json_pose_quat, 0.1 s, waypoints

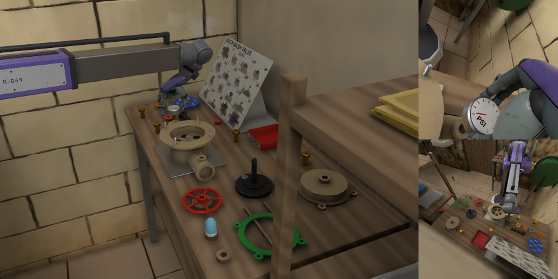R 743 63 128, 0 0 -100, -80 60 0, 42, tips 15 17 122, 24 73 123, 6 74 123, -8 28 64, -17 31 56. Base. Camera 170 -1062 694, 47 73 -49, 83 -56 -4
{"arm": {"position": [0.743, 0.063, 0.128], "rotation": [0.001, -0.445, 0.896, -0.002], "gripper": 0.042, "thumb": [0.015, 0.017, 0.122], "index": [0.024, 0.073, 0.123], "middle": [0.006, 0.074, 0.123], "ring": [-0.008, 0.028, 0.064], "little": [-0.017, 0.031, 0.056]}, "base": [0.000, 0.000, 0.000]}

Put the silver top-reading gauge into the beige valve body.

{"arm": {"position": [0.748, 0.061, 0.115], "rotation": [0.000, -0.442, 0.897, 0.002], "gripper": 0.028, "thumb": [0.018, 0.051, 0.111], "index": [0.022, 0.054, 0.119], "middle": [0.005, 0.056, 0.117], "little": [-0.017, 0.031, 0.057]}}
